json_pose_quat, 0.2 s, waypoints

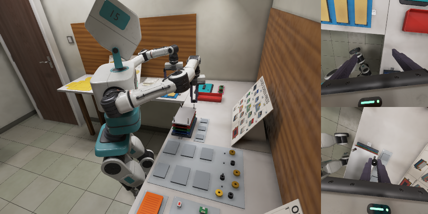R 492 52 959, 0 -1 -100, 98 -19 0, 18. L 410 310 980, 0 0 -100, 97 -22 0, 122. Base. Camera 226 -939 1516, 4 86 -50, 99 -10 -9
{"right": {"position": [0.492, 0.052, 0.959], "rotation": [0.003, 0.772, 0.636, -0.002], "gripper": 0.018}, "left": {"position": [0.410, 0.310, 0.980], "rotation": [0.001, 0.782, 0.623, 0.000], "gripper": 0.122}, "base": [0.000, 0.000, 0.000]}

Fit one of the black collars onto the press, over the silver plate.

{"right": {"position": [0.492, 0.054, 0.952], "rotation": [0.002, 0.772, 0.636, -0.001], "gripper": 0.008}, "left": {"position": [0.410, 0.309, 0.980]}}
